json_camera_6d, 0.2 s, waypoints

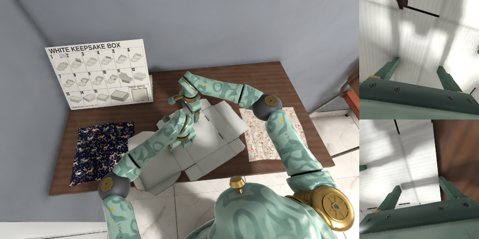R 51 -32 877, 5 53 85, -52 -71 47, 95. L 8 114 799, 1 49 87, 85 -46 24, 96. Base. Camera 764, -2 -50 -87
{"right": {"position": [0.051, -0.032, 0.877], "rotation": [-0.856, 0.458, -0.240, -0.515, -0.714, 0.474], "gripper": 0.095}, "left": {"position": [0.008, 0.114, 0.799], "rotation": [-0.522, -0.742, 0.422, 0.853, -0.462, 0.243], "gripper": 0.096}, "base": [0.000, 0.000, 0.000]}

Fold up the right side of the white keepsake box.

{"right": {"position": [0.051, -0.031, 0.874], "rotation": [-0.855, 0.457, -0.244, -0.516, -0.708, 0.481], "gripper": 0.094}, "left": {"position": [0.007, 0.120, 0.811], "rotation": [-0.529, -0.738, 0.419, 0.848, -0.464, 0.255], "gripper": 0.096}, "base": [0.000, 0.000, 0.000]}
